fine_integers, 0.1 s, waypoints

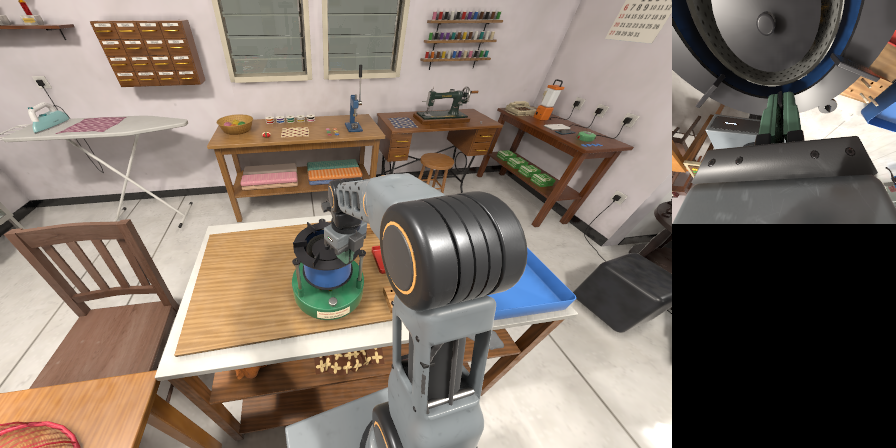R 457 -26 244, 0 0 -100, 37 -93 0, 4. Base. Camera 21 140 744, 73 -24 -64, -31 -95 0
45709,-2633,24439,-30809,-5982,31,379,0,0,0

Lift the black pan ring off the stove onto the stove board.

45710,-2631,24932,-30814,-5760,33,0,27,0,-9
